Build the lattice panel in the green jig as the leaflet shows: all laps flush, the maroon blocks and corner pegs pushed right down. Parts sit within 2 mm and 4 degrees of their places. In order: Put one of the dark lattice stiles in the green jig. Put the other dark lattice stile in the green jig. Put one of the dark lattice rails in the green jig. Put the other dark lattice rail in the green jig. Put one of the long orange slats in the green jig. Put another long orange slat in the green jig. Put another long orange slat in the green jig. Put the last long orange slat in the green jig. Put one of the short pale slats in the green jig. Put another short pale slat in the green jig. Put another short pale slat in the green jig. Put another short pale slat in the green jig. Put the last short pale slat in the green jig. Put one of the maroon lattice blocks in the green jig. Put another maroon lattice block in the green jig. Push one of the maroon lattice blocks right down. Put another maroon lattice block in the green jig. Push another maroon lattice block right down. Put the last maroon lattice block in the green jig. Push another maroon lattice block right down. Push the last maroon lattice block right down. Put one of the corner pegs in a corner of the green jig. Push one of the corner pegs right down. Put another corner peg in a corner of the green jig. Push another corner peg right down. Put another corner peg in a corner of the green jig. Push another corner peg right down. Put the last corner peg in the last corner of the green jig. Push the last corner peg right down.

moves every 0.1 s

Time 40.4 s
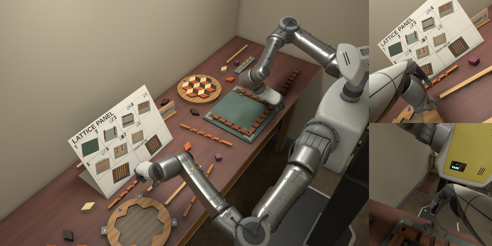C546 R613771542531590530577495436027t514521634i516581635m507547580r489544571e628704603 L465771432496600503578505438023t514477634i516422635m507453580r489456572e552738358

hold
hold
hold
R501498501e499498499 L502497501e500498501
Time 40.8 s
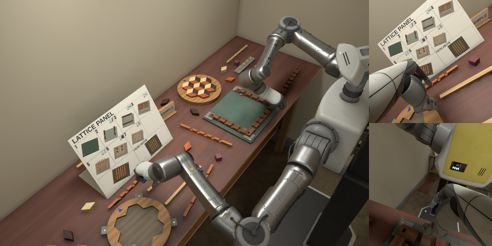C546 R614771542531590530577494436027t514521634i516581635m507547580r489544571e628704603 L464771432496600503578505438023t514477634i516422635m507453580r489456572e552738358

R501493500e499493499 L502492501e499494501
R502487500e499488499 L502486500e499489501
R502482500e499484500 L501481500e499484501
R501477500e499479500 L501475500e498479501
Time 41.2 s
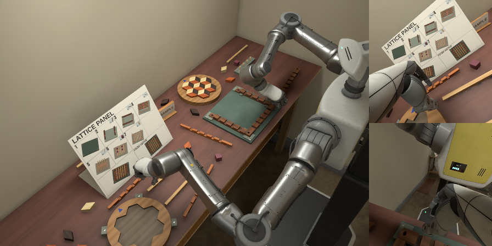C546 R614764542531590530577494436027t514521634i516581635m507547580r489544571e629698603 L464764432496600503578505438023t514477634i516422635m507453580r489456572e552733358

R501477500e499480499 L502476500e499480501
R501477500e499480500 L502477500e499480501
R501478500e499480500 L501477500e499479501
R502479500e499479499 L501477500e499478501
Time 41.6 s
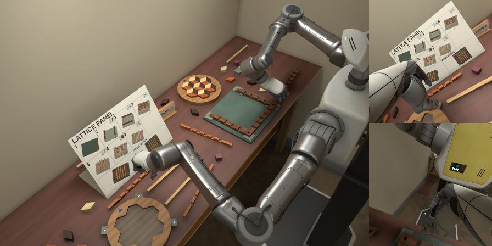C546 R614754542531590530577494436027t514521634i516581635m507547580r489544571e629689603 L464754432496600503578505438023t514477634i516422635m507453580r489456572e552724358

R502479500e499480499 L502478500e499480501
R501480500e499481500 L502479500e499481501
R501480501e499481500 L501479500e499480501
R502479501e499480500 L501479500e499480501
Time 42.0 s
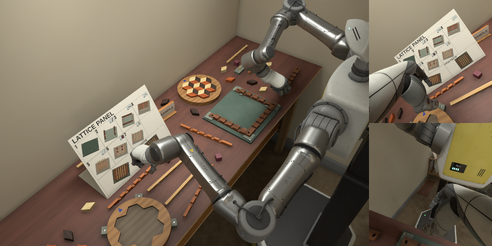C546 R614746542531590530577494436027t514521634i516581635m507547580r489544571e629679603 L464745432496600503578505438023t514477634i516422635m507453580r489456572e552715358

R502477500e499479499 L502477500e499479501
R501478500e499480499 L502477500e499479501
R501480500e498481499 L502479500e499480501
R501479500e499480499 L501478500e499480501
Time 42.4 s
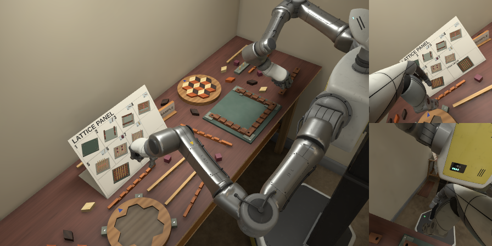C546 R614736542531590530577494436027t514521634i516581635m507547580r489544571e629670603 L465736432496600503578505438023t514477634i516422635m507453580r489456572e552705358

R502481500e499482499 L501480500e498481502
R502481500e499483500 L502480500e499482501
R502481500e498483499 L502480500e499482501
R502485500e498485499 L502483500e499484501
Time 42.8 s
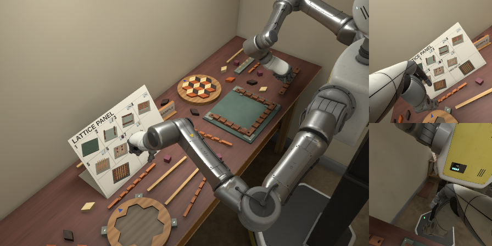C546 R614728542531590530577494436027t514521634i516581635m507547580r489544571e629662603 L464728432496600503578505438023t514477634i516422635m507453580r489456572e552697358

R501491500e498489499 L502489500e499489502
R501495500e498496499 Le499495502
hold
hold
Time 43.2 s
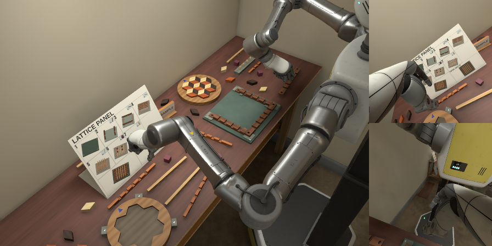C546 R614727542531590530577494436027t514521634i516581635m507547580r489544571e628659603 L464727432496600503578505438023t514477634i516422635m507453580r489456572e553694358

hold
R502500501 L502499501t500499500
R504502505 L501504502t501496500i500504500
R507506510499500501500 L499510505t501495500i500505500
R512512520497499503500 L497521509i500505500
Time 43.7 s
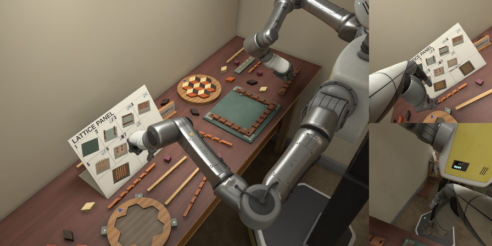C546 R615728544531590529577494436027t514521634i516581635m507547580r489544571e631660605 L464729433496600503578505438019t515474634i516425635m507453580r489456572e552695359

R516518529496499504500 L495531513t501489498i501511498m500500499r500500499
R519522535495499504500e538512522 L494538516t500499500i500501500m499500500r500501500
R521524538495498504500e540511520 L493542517r500501500
R521525538495498504500e541513518 L493544517i499496501m500500501r500500501
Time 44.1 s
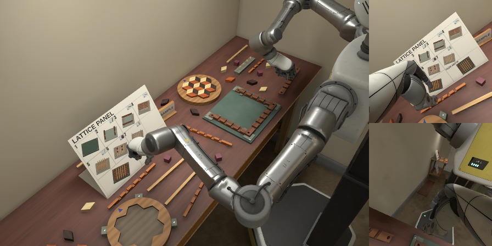C546 R622738558525594523578494438027t514521634i516581635m507547580r489544571e647665614 L461746439497600503578504438012t515469634i517429635m506453580r489457571e549705365

R521525538495499505500e544513516 L493544517
R521525538495499505500e543512513 L493544517r500499500
R522525538495498505500e542511510 L493544517
R521524539495498505500e540509507 L493541516e497519515
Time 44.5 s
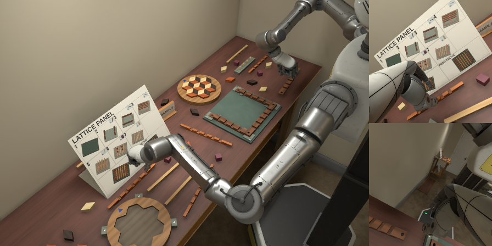C546 R630750575518597515580494440027t514521634i516581635m507547580r489544571e667671621 L457766446497600503578504438015t515471634i516428636m507453580r489456572e547718374

R521525539495498504500e537508505 L494536514e498525523
R521525539495498504500 L495524510e502523521
R521525539495498505500 L499516507
R521526539495498505500 L500507503
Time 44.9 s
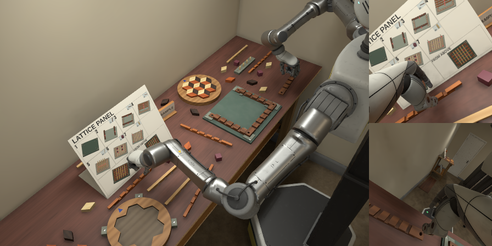C546 R639761592512599506582494443027t514521634i516581635m507547580r489544571e683674622 L454778451496600503578505438015t515471634i516428636m507453581r489456572e547726381

R521525538495498504500
R519526535496498504500
R516526531496499504500
R512525523497499503500
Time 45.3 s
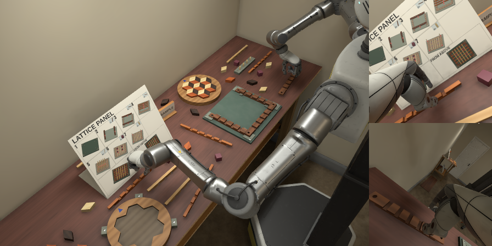C546 R646773607506600498583494445027t514521634i516581635m507547580r489544571e693678622 L454779452496600503578505438015t515471634i516428636m507453581r489456572e547726382

R508521514
R504511506
hold
R500499500
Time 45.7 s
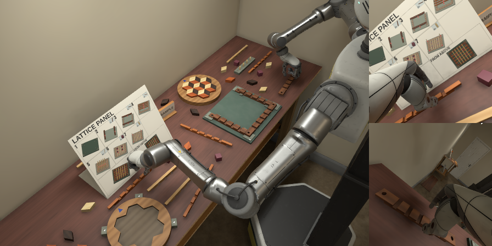C546 R649779611505600497584494445027t514521634i516581635m507547580r489544571e693681621 L454779452496600503578505438015t515471634i516428636m507453581r489456572e547726382

hold
R500500500t500501500i500498500
R500506499t501504500i500495500
R500513499500500501500e494507500
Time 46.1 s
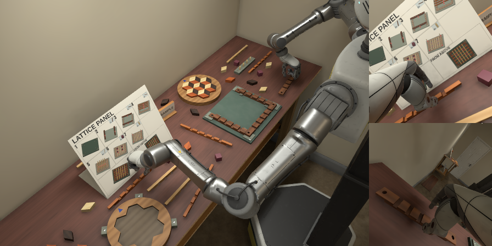C546 R648781611505600498584495445024t514523634i517578635m507547580r489544571e693682621 L454779452496600503578505438015t515471634i516428636m507453581r489456572e547726382

R500517499t501504500i500495500e492508500
R500517499t501503500i500495500
R501513499t501503500i500495500
R502508499t501503500i500495500
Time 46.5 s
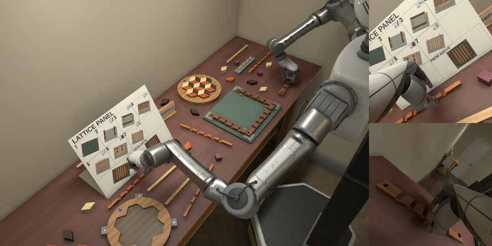C546 R648787610504600498584495445017t515526634i517573636m507547580r489544571e690685621 L454779452496600503578505438015t515471634i516428636m507453581r489456572e547726382

R501504499t501503500i500495500
Rt501503501i500495500
R501501500t501503501
Rt501507498i501491497
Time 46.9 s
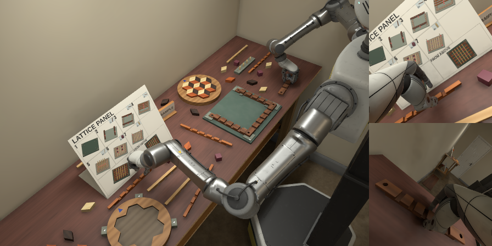C546 R648788610504600498584495445014t515528635i517570636m507547580r489544571e690686621 L454779451496600503578505438015t515471634i516428636m507453581r489456572e547726382

Rt502525492i504474490m500500497r500500497
R501497500t505540482i508461480
R501489500499500500500t505544478i508458476m500500496r500500497
R500480499t506545478i509458476m500500497r500500497
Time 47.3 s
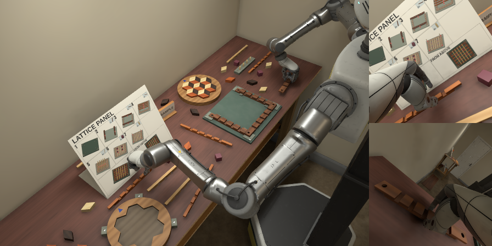C546 R648785610504600497584495445010t515531634i517568635m507547576r489544568e691685621 L454779452496600503578505438015t515471634i516428636m507453581r489456572e547726382

R495472497t505544478i509457476m500500497r500500497
R489468494t505543479i509456475m500500497r500500497
R477475488500501500500t505542480i509455475m500500497r500501497
R466486483t505541480m500500497r500501497
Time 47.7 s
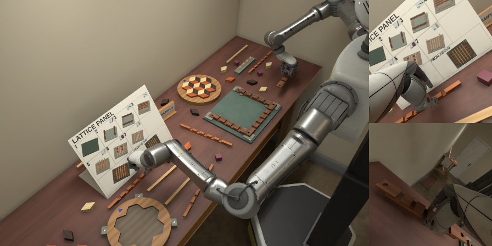C546 R640774607503600497583496445010t516532633i517569635m507547572r489544564e690680622 L455778451496600503578505438015t515471634i516428636m507453581r489456572e547726382

R458495480500501500500t505542480m500500497r500501497e462506500
R455498478500502500500t505542480m500500497r500501497
R454499478t505542480m500501497
R455499477500501500500t505542480r500501499
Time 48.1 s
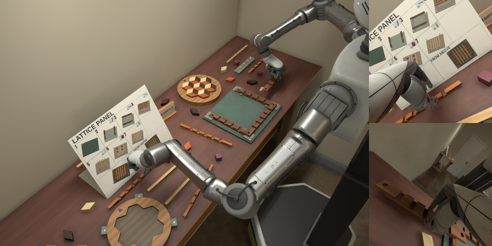C546 R620774597504600497582495443010t516532633i517569635m507548569r489546561e672683621 L454779452496600503578505438015t515471634i516428636m507453581r489456572e547726382

R455499477t504542480r500501499
R455499478500501501500t504542480e456509488
R454499477500502501500t504542480e454509485
R454499477t504542480e455508483
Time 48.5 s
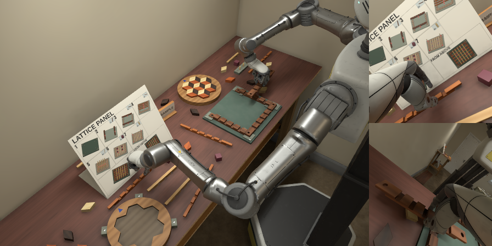C546 R599773587505600497581494442010t516532633i517569635m507548568r489547560e653688616 L454779451496600503578505438015t515471634i516428636m507453581r489456572e547726382

R455499478500501501500t504542480e458509481
R455499478500501501500t504542480e458508478
R455499478500501501500t504542480e456508474
R455499478500502501500t504542480e456508471
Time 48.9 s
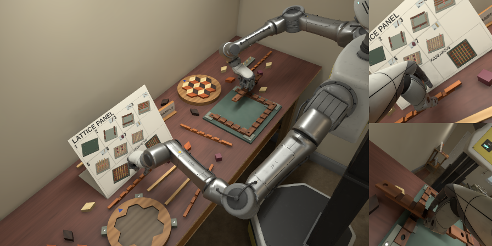C546 R579773577505600496580494440010t516532633i517569635m507548568r489547560e634691606 L454779451496600503578505438015t515471634i516428636m507453581r489456572e547726382

R455499478t504542480e458507468
R456499478t504542480e458507464
R458500479500501501500t504542480e459508460
R463502482t504542480e463508459
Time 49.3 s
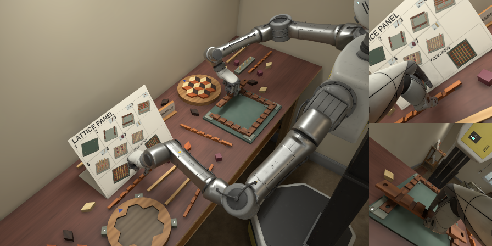C546 R559774568505600496579493439010t516532633i517569635m507548568r489547560e616694591 L454779451496600503578505438015t515471634i516428636m507453581r489456572e547726382

R474507487501501501500t504542480
R485511492t504542479 L502498500
R495511498t504542479
R500509501t504542480
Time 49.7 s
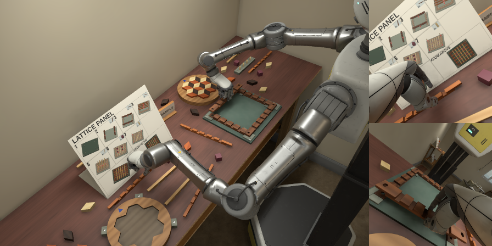C546 R552778565505600496578494438010t516532633i517569635m507548568r489547560e608698580 L454779451496600503578505438015t515471634i516428636m507453581r489456572e547726381

R502505501t504542480
Rt504542480
Rt504542479
R502498500500500501500t504542479
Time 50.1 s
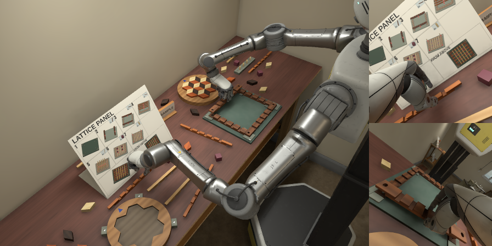C546 R552779565504600497578495438010t516532633i517569635m507548568r489547560e608699579 L454779451496600503578505438015t515471634i516428636m507453581r489456572e547726381

Rt504542479
R502499500t504542479
Rt503542479
Rt503541480
R502500499501500499500t503541480
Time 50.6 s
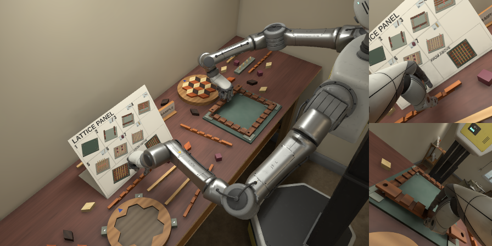C546 R552779565504600496578495438010t516532633i517569635m507548568r489547560e608699580 L454779451496600503578505438015t515471634i516428636m507453581r489456572e547726381

R502501499501500498500t503542479
R501502499501500497500t503542479
R501503500502500497500t503542479
R502504499501500498500t503541479
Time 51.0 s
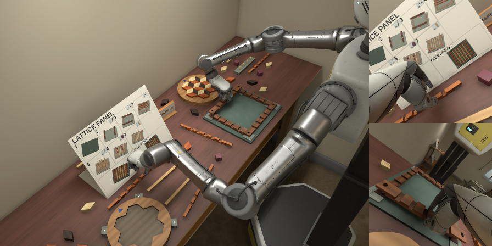C546 R552781565508600498578493438010t516532633i517569635m507548568r489547560e606700575 L454779451496600503578505438015t515471634i516428636m507453581r489456572e547726381

R503504500t503541479i509454474
R502503500t503541480
R502503500501500500500t503541480
R502503499t503541480
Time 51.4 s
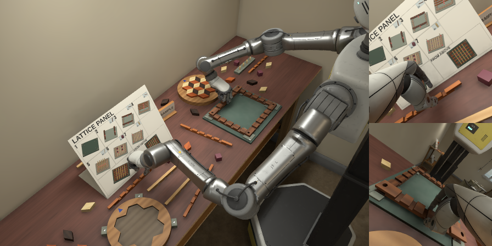C546 R552783565509600499578492438010t516533633i517570635m507548568r489547560e605702573 L454779451496600503578505438015t515471634i516428636m507453581r489456572e547726381

R502503499t503541480
R502503500t503541480
R503504500t503541480
R503503499t503540480
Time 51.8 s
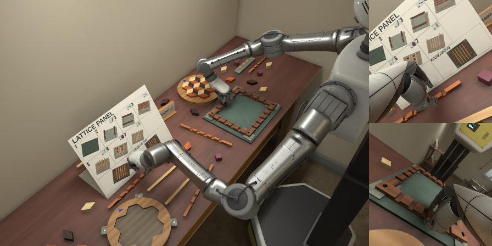C546 R552785565509600499578492438010t516533633i517570635m507548568r489547560e604703571 L454779451496600503578505438015t515471634i516428636m507453581r489456572e547726381

R502502500t503541480
R502501500t503541480
Rt503540481
Rt502540481
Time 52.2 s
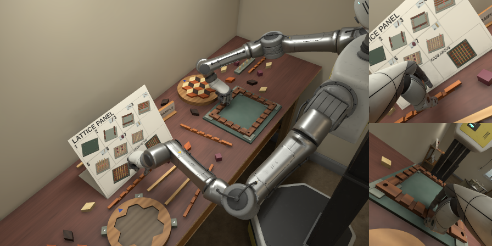C546 R552786565509600499578493438010t516533633i517570635m507548568r489547560e604703570 L454779451496600503578505438015t515471634i516428636m507453581r489456572e547726382

Rt502540481
Rt502540481
Rt500521493i504474491 L501502500t500496500i500504500
Rt500499500i500499500 L501508500t501495500i500505500
Ri500501500 L501514500501499500500t501495500i501506500
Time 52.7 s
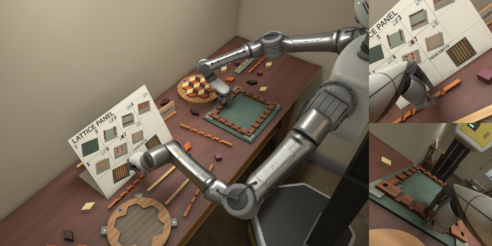C546 R552786565509600499578493438012t516532633i517572636m507548568r489547560e604703570 L454781451496600503578505438009t516467634i516431636m507453580r489456572e547727382

L501517500t501496500i501506500
Rt500499500i500500499 L501516500t501496500i501506500
L501510501t500496500i500506500
R504499499t499494500i500503499m500500501r500500501 L501505501t500496500i500506500
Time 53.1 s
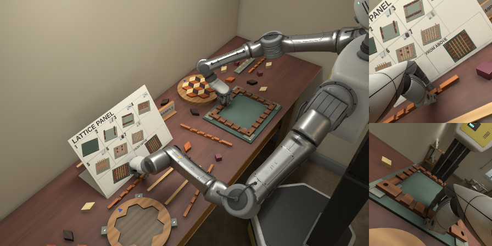C546 R552786565509600499578493438013t516532633i517574635m507548568r489547560e604703570 L454788451496600504579505439002t516464634i517438636m507453580r489456572e548730384

R504496499t498489501i500506500m500499506r500498505 Lt500499500i500502500
R503492500t498489501i499507500 L502500500t501483494i503517493m500500498r500500498
R502486500t499495501i499502500m500500507r500499506 L502500500t504466484i507532482m500500496r500500497
R503481501499501500500t500500501m500500506r500499506 Lt506456475i510542472r500500497
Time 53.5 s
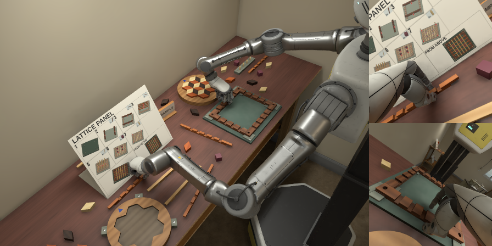C546 R552782565509600499578493438026t514521634i516579635m507547576r489545566e605702573 L454788451496600504579505439000t517461634i517440635m507453578r489456569e548731384

R505477504499504500500t500502500i500498500m500500505r500499505e504485514 Lt506457476m500500496r500500497
R508479508500508500500r500499504 Lt506457476m500500497r500500497
R511485513500512500500t500501500m500500502 Lt506458476i510543472m500500497r500500497
R513492518499516500500 Lt505459477m500500497r500500497
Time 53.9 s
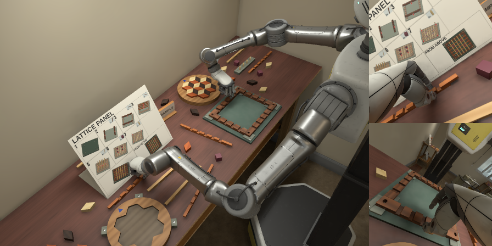C546 R555774569508600498569493428023t514523634i516578635m507547580r489543571e610696583 L454788451496600504579505439000t517460633i517439635m507453574r489456566e548730384

R515497521499518500500 Lt505459477m500500497r500499497
R516499522500519500500 L501493500t505459477m500500497r500499497
R516499521500520501500 L501484500t505459477m500500497r500499497
R516499521499520501500e527497524 L502475499t505459477m500500497
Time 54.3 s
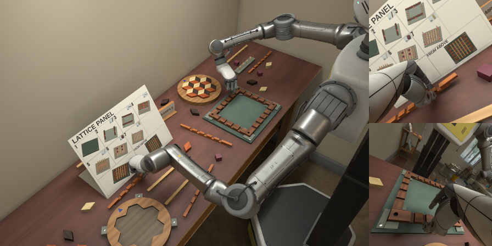C546 R561774578507600496544493411023t514523634i516578635m507547580r489543571e622695596 L454784451496600504579505439000t517460633i517439635m507453570r489455562e548729383

R517499521499519501500 L502467499t505459477m500499497r500499498
R516499521500519501500 L501468500t505459477
R516499521499519500500 L501479501t505459477r500499499
R516500521499519500500 L501489500t505459477
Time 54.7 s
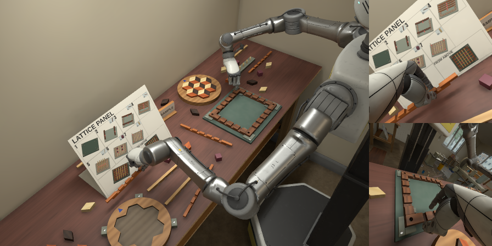C546 R568774588505600494517493402023t514523634i516578635m507547580r489543571e636694606 L454774451496600504579506439000t517460633i517439635m507452568r489454560e546724380

R516500521500519501500 Lt505459477
R516499521500519501500e529495516 Lt505459477
R516498521500519501500e527494514 Lt505459477i510544471
R516499521500520501500e528496512 Lt505459477
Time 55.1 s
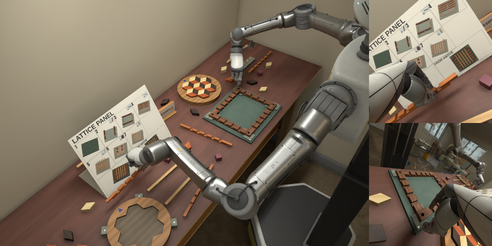C546 R574774597502600493487494401023t514523634i516578635m507547580r489543571e650692614 L454773451496600504579505439000t517460633i517439635m507452568r489454560e546724380

R516500521500519500500 Lt505459477
R516500521500519500500 Lt505459477
R515499521500519501500 Lt505459477
R515499521500519501500 Lt505459477
